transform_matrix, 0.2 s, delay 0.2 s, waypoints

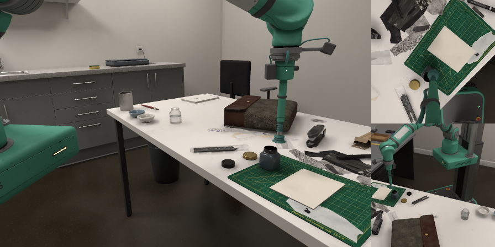R 710 280 88, 1 0 -100, 8 -100 0, 40. Camera 598 -353 326, -20 94 -29, 98 20 -3
matrix: 0.997 0.081 0.008 0.710 0.081 -0.997 0.001 0.280 0.008 0.000 -1.000 0.088; gripper: 0.040

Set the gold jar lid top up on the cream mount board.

matrix: 0.997 0.080 0.001 0.657 0.080 -0.997 -0.003 0.344 0.001 0.003 -1.000 0.082
